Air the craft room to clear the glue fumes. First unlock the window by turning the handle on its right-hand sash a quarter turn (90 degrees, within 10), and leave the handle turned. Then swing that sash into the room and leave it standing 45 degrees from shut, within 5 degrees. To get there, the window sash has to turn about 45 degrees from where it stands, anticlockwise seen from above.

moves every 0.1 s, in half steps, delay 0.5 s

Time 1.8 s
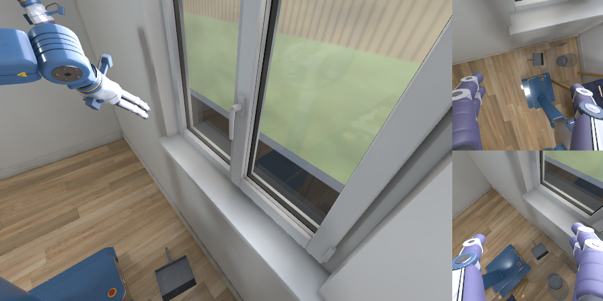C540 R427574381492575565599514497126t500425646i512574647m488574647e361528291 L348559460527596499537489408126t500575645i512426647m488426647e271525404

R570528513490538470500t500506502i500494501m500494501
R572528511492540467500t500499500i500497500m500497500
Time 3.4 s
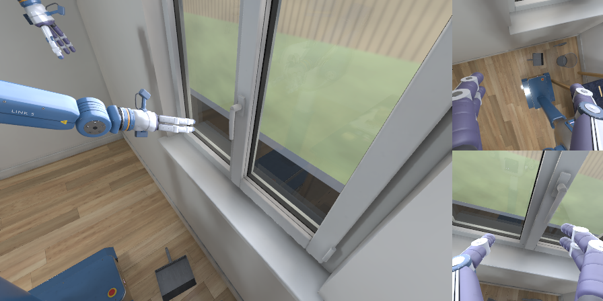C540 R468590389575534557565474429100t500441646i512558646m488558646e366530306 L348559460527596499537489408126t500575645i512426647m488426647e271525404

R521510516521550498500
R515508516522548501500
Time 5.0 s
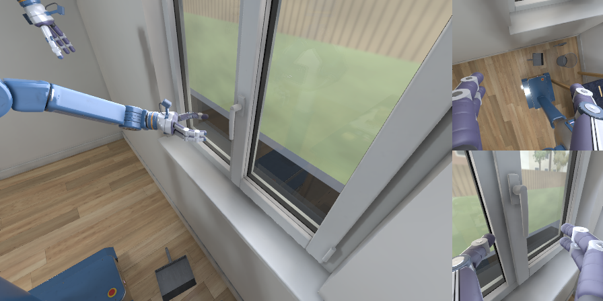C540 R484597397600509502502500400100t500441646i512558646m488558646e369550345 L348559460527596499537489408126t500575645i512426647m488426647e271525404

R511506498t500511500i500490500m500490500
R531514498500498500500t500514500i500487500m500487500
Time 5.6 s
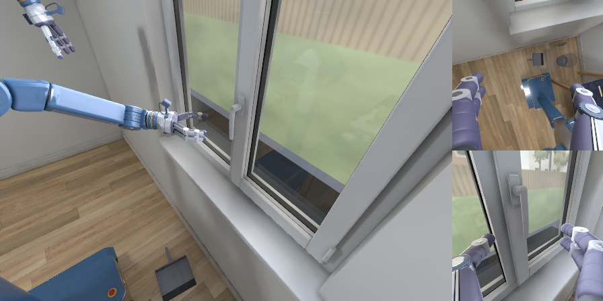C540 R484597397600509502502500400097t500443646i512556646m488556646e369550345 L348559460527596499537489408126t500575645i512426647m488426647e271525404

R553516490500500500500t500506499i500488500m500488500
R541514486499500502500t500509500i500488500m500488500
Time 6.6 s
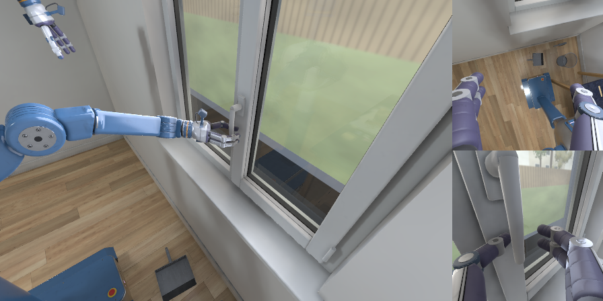C540 R513605395599511502502500400032t500470645i512519647m488519647e391570342 L348559460527596499537489408126t500575645i512426647m488426647e271525404

R508508459474500485500t500519490i500483492m500483492
R511504456470500483500t500520490i500485493m500485493
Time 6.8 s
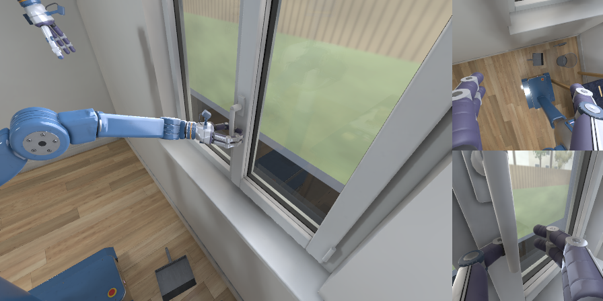C540 R515605394599510502502500400024t500475645i512517647m488517647e392571342 L348559460527596499537489408126t500575645i512426647m488426647e271525404

R517500448469500482500i500490495m500490495
R525504436468498486500t500510497i500497499m500497499
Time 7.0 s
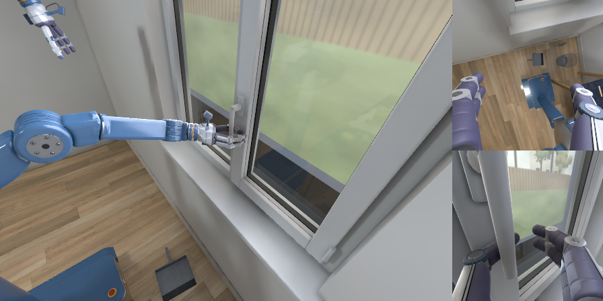C540 R517604393600505502502493400016t500481645i512514646m488514646e394574341 L348559460527596499537489408126t500575645i512426647m488426647e271525404

R529508424468496489500t500504500i500502501m500502501
R531508418467496490500t500498502i500507503m500507503
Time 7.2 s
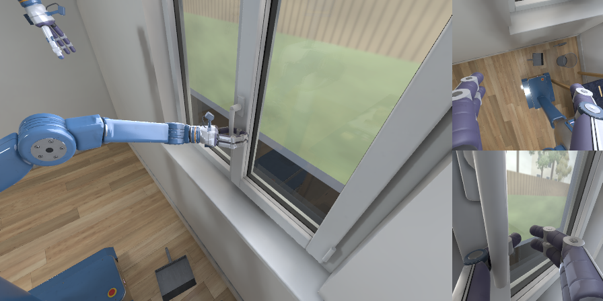C540 R519603392600499502502484401004t500485642i512506643m488506643e395576341 L348559460527596499537489408126t500575645i512426647m488426647e271525404

R529504424466494492500t500493504i500511505m500511505
R522500434465492494500
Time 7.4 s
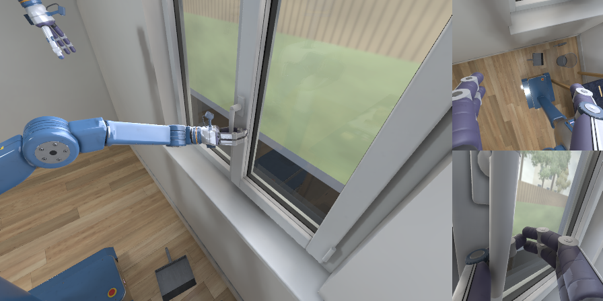C540 R520600392599490503500474403000t500490638i512499640m488499640e396578340 L347560462527596499537488408126t500575645i512426647m488426647e271526404

R513500442465492496500t500510498i500499500m500499500
R510498447464492498500t500524491i500488494m500488494
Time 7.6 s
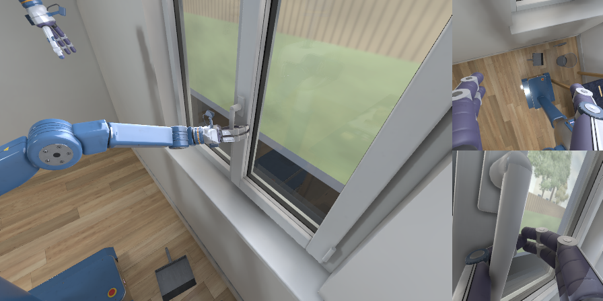C540 R522597391598483506499464407000t500490639i512500640m488500640e398580338 L347560463527596498537488408126t500575645i512426647m488426647e271526404

R507494450464492498500t500525490i500486493m500486493
R504490451464492498500t500519492i500491495m500491495
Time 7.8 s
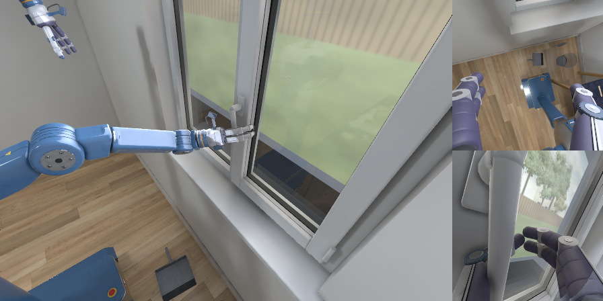C540 R525594388597477509497454411005t500482642i512505642m488505642e400581336 L348560461527596499537489408126t500575645i512426647m488426647e271526404

R501486456463494500500t500511496i500497499m500497499
R497484460463494500500t500505500i500502502m500502502
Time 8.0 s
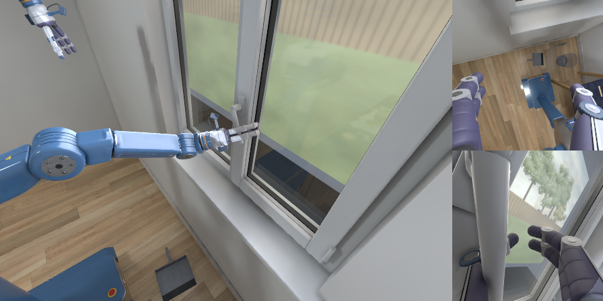C540 R527592387596474513497446416015t500477644i512509644m488509644e401581335 L348560461527596499537489408126t500575645i512426647m488426647e271526404

R492482467461494498500t500499502i500506503m500506503
R489480472462494497500t500494504i500510504m500510504
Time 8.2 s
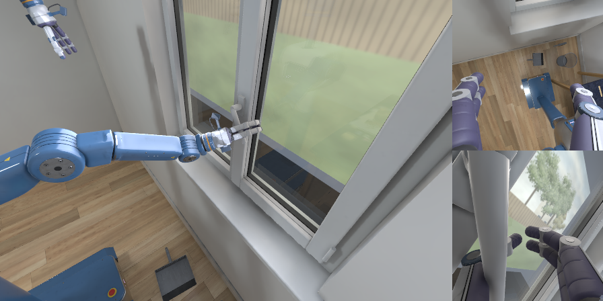C540 R529589387593470520495435425000t500489639i512500640m488500640e402580331 L349560462526596499537489408126t500575645i512426647m488426647e271526404

R481478476465492496500
R476478479465492496500t500509498i500499500m500499500
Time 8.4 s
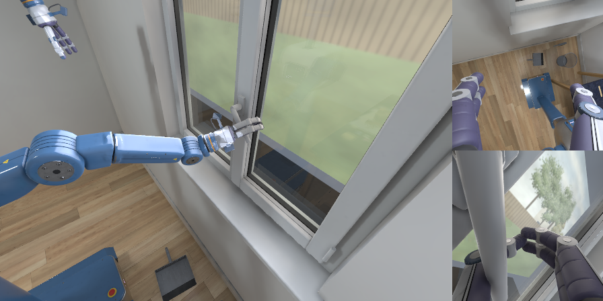C540 R530587386592469524493428430000t500490638i512499639m488499639e403580330 L349560461526596499537489408126t500575645i512426647m488426647e271526404

R470478483468492496500t500524491i500489495m500489495
R468472483471492496500t500524490i500488494m500488494
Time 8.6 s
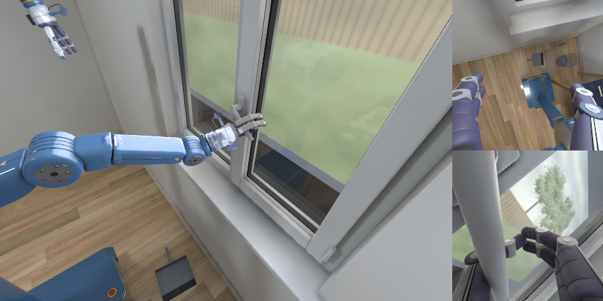C540 R531583385590467529490419442000t500488640i512500641m488500641e404578327 L349560461526596499537489408126t500575645i512426647m488426647e271526404

R465472484475494496500t500519493i500492496m500492496
R465474486480494497500t500511497i500498499m500498499
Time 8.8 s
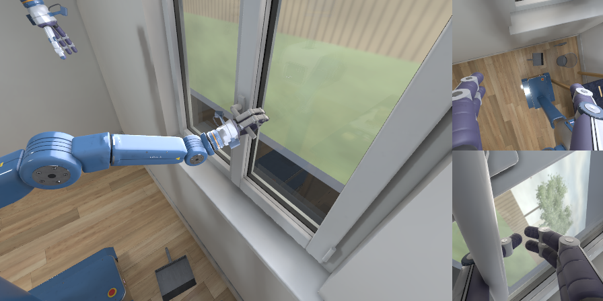C540 R531579385588466534485414452011t500479643i512507643m488507643e404577326 L349560461526596499537489408126t500575645i512426647m488426647e271526404

R467482488t500505500i500502501m500502501
Rt500499502i500506503m500506503
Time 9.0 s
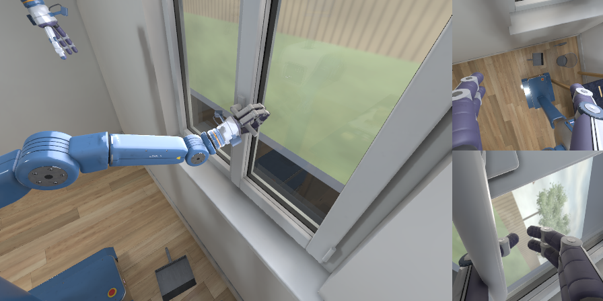C540 R531577386586466537482411459009t500480642i512506643m488506643e404576325 L350560461526597499537489408126t500575645i512426647m488426647e271525404

Rt500494504i500510505m500510505
Rt500495503i500509504m500509504
